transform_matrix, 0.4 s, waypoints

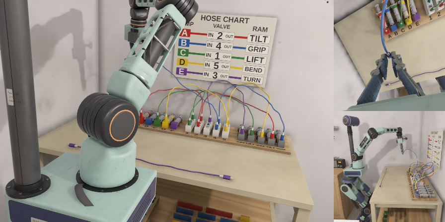R 589 155 1089, 18 7 -98, -14 -99 -10, 13. Camera -521 -281 1295, 92 24 -31, 28 -96 7
matrix: 0.974 -0.143 0.177 0.589 -0.157 -0.985 0.070 0.155 0.165 -0.096 -0.982 1.089; gripper: 0.013

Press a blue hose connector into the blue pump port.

matrix: 0.887 -0.007 0.462 0.666 -0.010 -1.000 0.003 0.138 0.462 -0.007 -0.887 1.058; gripper: 0.000
